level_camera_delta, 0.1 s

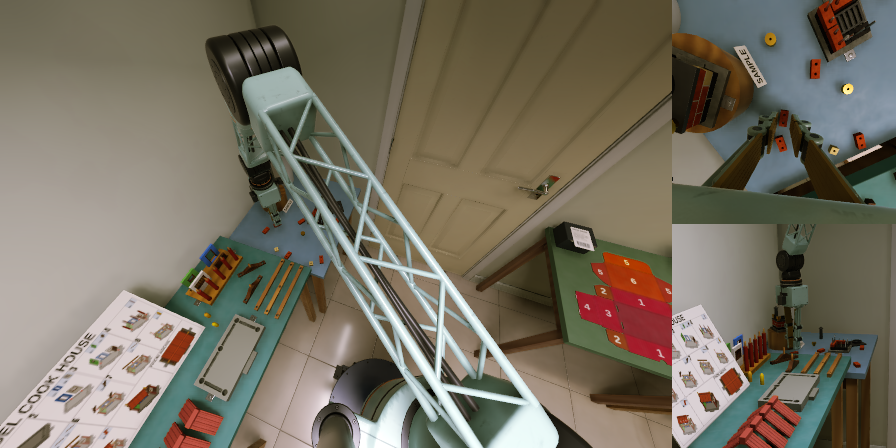R -285 891 649, 0 100 0, 54 -1 -84, 26. Camera 944, 0 82 57, 100 0 0

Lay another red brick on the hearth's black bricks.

R500502500500500500500
